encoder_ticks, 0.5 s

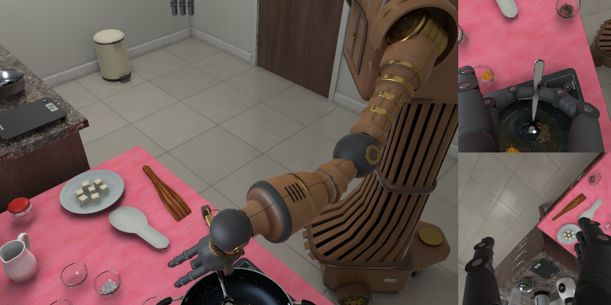R joints 111 -23 5 9 -114 -65, 666 32 528, 0 0 -100, 0 100 0, 126, tips 0 -75 145, 23 74 147, 0 74 147, -23 74 147. L joints 42 51 40 59 -97 -11, 554 648 143, 19 -36 -91, -92 -40 -3, 4, tips 0 14 129, 23 -92 138, 0 -8 131, -23 -90 139. Torso joints 771. Camera 486 1210 921, 4 -78 -63, -100 -4 -1
3309,1792,2105,2145,750,1305,126,0,-75,145,23,74,147,0,74,147,-23,74,147,2526,2626,2506,2721,939,1924,4,0,14,129,23,-92,138,0,-8,131,-23,-90,139,771

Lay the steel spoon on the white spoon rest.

3276,1791,2164,2135,721,1307,126,0,-75,145,23,74,147,0,74,147,-23,74,147,2543,2645,2541,2728,897,1953,0,0,10,127,23,-91,138,0,-2,128,-23,-82,143,771
